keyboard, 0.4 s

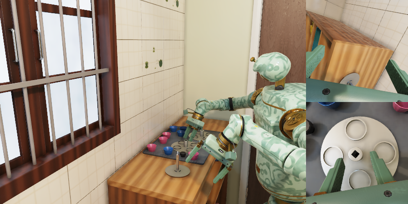R 201 550 1392, -43 88 -21, -44 1 90, 46. L 172 445 820, -54 82 15, -79 -57 22, 110. Base. Camera 609, 0 23 97, 100 1 0

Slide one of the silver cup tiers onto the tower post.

R> a13 f24 s7 x4
